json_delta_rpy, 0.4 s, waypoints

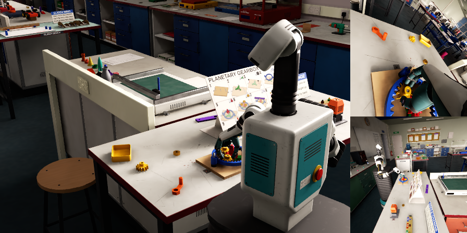R 440 -341 55, 1 1 -100, 82 57 1, 30, tips 15 24 124, 23 70 125, 6 70 125, -10 40 65, -22 39 59. Base. Camera -546 894 885, 67 -64 -38, -70 -71 -3

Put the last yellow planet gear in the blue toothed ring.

{"arm": {"position": {"x": 19.6, "y": 9.5, "z": 38.8}, "rotation": {"roll": -0.9, "pitch": -4.4, "yaw": -0.5}, "grip": 0.36, "thumb": {"thumb_x": 0.0, "thumb_y": -2.0, "thumb_z": 0.0}, "index": {"index_x": 0.0, "index_y": 2.0, "index_z": 0.0}, "middle": {"middle_x": 0.0, "middle_y": 2.0, "middle_z": 0.0}, "ring": {"ring_x": 0.0, "ring_y": 0.1, "ring_z": 0.3}, "little": {"little_x": 0.2, "little_y": 0.3, "little_z": -0.1}}, "base": {"forward": -0.1, "left": -0.2, "turn_left": 0.0}}
